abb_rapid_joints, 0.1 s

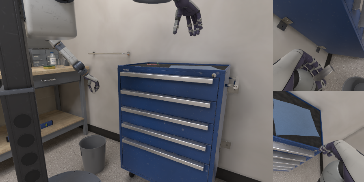R joints 44 68 -28 118 -119 83 -143, 520 -347 1143, 0 0 -100, 100 0 0, 96, tips 15 -12 123, 21 106 124, 4 106 125, -13 107 122, -28 104 102. L joints 7 76 -63 97 -3 -12 68, 365 424 755, 0 7 -100, -94 34 2, 14, tips 16 -32 124, 21 -61 126, 4 -60 125, -12 -59 121, -28 -57 109. Torso joints 802. Base. Camera -78 -842 1057, 55 80 -23, 82 -57 0
T_ROB_R: MoveAbsJ [43.8,68.1,-28.0,118.3,-119.0,83.4,-143.3], vmax, fine, tool0;
T_ROB_R: g_MoveTo 96.0;
T_ROB_R: Set_thumb [14.9,-12.0,123.1];
T_ROB_R: Set_index [21.1,105.6,124.2];
T_ROB_R: Set_middle [3.9,106.3,125.3];
T_ROB_R: Set_ring [-12.5,106.7,121.6];
T_ROB_R: Set_little [-28.1,104.4,102.2];
T_ROB_L: MoveAbsJ [7.3,75.8,-63.0,97.4,-3.0,-11.6,67.8], vmax, fine, tool0;
T_ROB_L: g_MoveTo 13.9;
T_ROB_L: Set_thumb [16.0,-32.0,124.1];
T_ROB_L: Set_index [21.0,-61.3,125.8];
T_ROB_L: Set_middle [3.8,-60.4,124.9];
T_ROB_L: Set_ring [-12.2,-59.0,121.2];
T_ROB_L: Set_little [-27.9,-57.1,109.4];
Set_torso [801.5];
Set_base [0.0,0.0,0.0];

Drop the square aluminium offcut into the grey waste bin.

T_ROB_R: MoveAbsJ [43.7,68.2,-28.0,118.2,-119.0,83.4,-143.4], vmax, fine, tool0;
T_ROB_L: MoveAbsJ [-1.4,65.9,-54.3,88.2,-14.1,-14.9,73.8], vmax, fine, tool0;
T_ROB_L: g_MoveTo 0.0;
T_ROB_L: Set_thumb [17.2,-62.1,111.1];
T_ROB_L: Set_index [19.9,-40.5,117.6];
T_ROB_L: Set_middle [4.6,-53.3,121.4];
T_ROB_L: Set_ring [-11.7,-55.3,120.0];
T_ROB_L: Set_little [-27.8,-56.6,109.4];
Set_base [-0.1,0.0,0.0];
